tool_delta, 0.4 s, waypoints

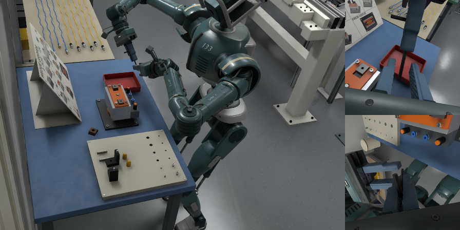R -43 936 1445, 47 70 -53, -47 71 53, 5. L -19 956 1417, -59 47 66, 75 0 66, 24. Base. Camera 1155, 9 65 76, 99 -13 0

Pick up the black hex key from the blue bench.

R505498499494500496495 L494493453499497505500 B500500500
